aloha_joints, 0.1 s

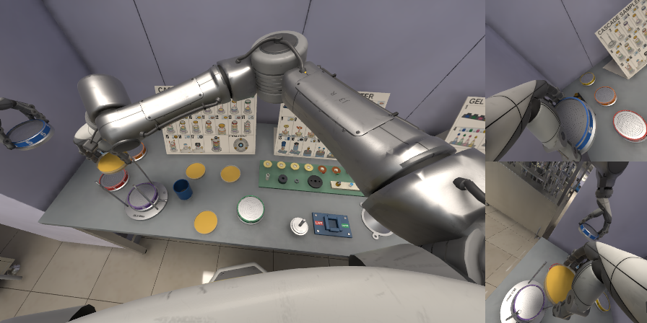R joints 94 8 -84 95 62 -49 47, 497 317 1062, 1 1 -100, 34 94 2, 79, tips 11 4 134, 25 98 136, 6 100 135, -11 94 132. L joints 32 86 -28 93 90 -55 -2, 633 585 1081, 0 0 -100, -96 26 0, 97, tips 9 6 134, 25 -107 135, 7 -108 135, -11 -103 131. Torso joints 793. Base. Camera 128 -7 1483, 58 -10 -81, -16 -99 0
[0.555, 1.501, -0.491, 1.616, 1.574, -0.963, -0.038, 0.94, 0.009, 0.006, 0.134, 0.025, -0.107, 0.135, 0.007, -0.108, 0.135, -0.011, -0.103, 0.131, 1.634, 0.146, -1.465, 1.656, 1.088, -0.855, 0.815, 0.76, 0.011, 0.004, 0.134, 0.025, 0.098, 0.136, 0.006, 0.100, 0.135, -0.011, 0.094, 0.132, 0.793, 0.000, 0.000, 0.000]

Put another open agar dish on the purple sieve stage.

[0.556, 1.503, -0.502, 1.619, 1.572, -0.953, -0.035, 0.79, 0.008, -0.026, 0.136, 0.023, -0.086, 0.137, 0.007, -0.096, 0.135, -0.010, -0.100, 0.132, 1.556, 0.105, -1.515, 1.645, 0.993, -0.824, 0.835, 0.62, 0.011, 0.030, 0.132, 0.023, 0.084, 0.136, 0.007, 0.090, 0.134, -0.011, 0.091, 0.132, 0.797, 0.000, 0.000, 0.000]
